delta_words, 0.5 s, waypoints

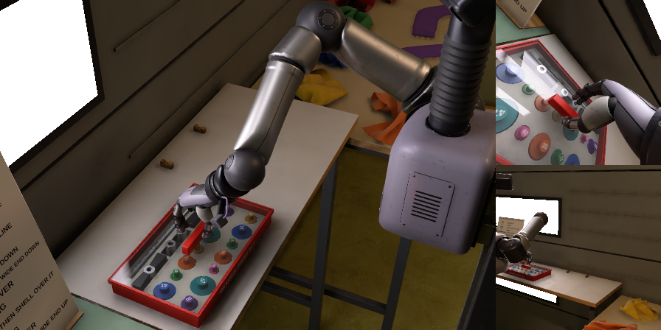R -99 841 882, -3 100 1, -88 -3 47, 34, tips 13 16 104, 20 63 106, 6 63 105, -8 34 55. Base. Camera 914, 0 61 79, 100 0 0

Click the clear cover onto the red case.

R up 71 tipaway 0 close 1t500500500i500500500m500500500r500500500 B500500500
